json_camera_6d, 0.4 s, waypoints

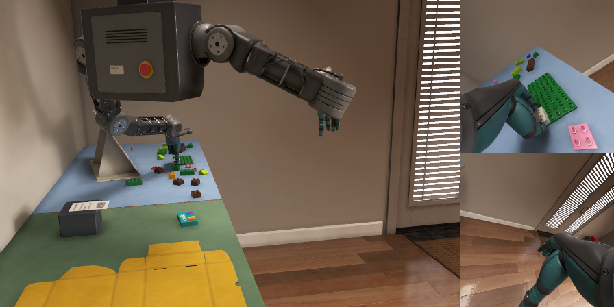R 354 -86 1648, 3 97 24, 46 -22 86, 96, tips 15 -12 123, 21 106 124, 4 106 125, -13 107 122. L -260 32 2161, 4 96 26, 17 25 -95, 14, tips 16 -27 124, 15 -67 125, 6 -45 63, -10 -43 56. Base. Camera 1334, -3 -97 -23
{"right": {"position": [0.354, -0.086, 1.648], "rotation": [-0.888, -0.083, 0.453, 0.459, -0.222, 0.860], "gripper": 0.096, "thumb": [0.015, -0.012, 0.123], "index": [0.021, 0.106, 0.124], "middle": [0.004, 0.106, 0.125], "ring": [-0.013, 0.107, 0.122]}, "left": {"position": [-0.260, 0.032, 2.161], "rotation": [0.984, -0.086, 0.157, 0.174, 0.254, -0.952], "gripper": 0.014, "thumb": [0.016, -0.027, 0.124], "index": [0.015, -0.067, 0.125], "middle": [0.006, -0.045, 0.063], "ring": [-0.010, -0.043, 0.056]}, "base": [0.000, 0.000, 0.000]}

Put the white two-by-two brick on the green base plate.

{"right": {"position": [0.354, -0.085, 1.647], "rotation": [-0.888, -0.082, 0.453, 0.460, -0.221, 0.860], "gripper": 0.096, "thumb": [0.015, -0.012, 0.123], "index": [0.021, 0.106, 0.124], "middle": [0.004, 0.106, 0.125], "ring": [-0.013, 0.107, 0.122]}, "left": {"position": [-0.260, 0.032, 2.161], "rotation": [0.984, -0.078, 0.162, 0.177, 0.243, -0.954], "gripper": 0.019, "thumb": [0.016, -0.023, 0.124], "index": [0.015, -0.071, 0.125], "middle": [0.006, -0.045, 0.062], "ring": [-0.010, -0.043, 0.056]}, "base": [0.000, 0.000, 0.000]}
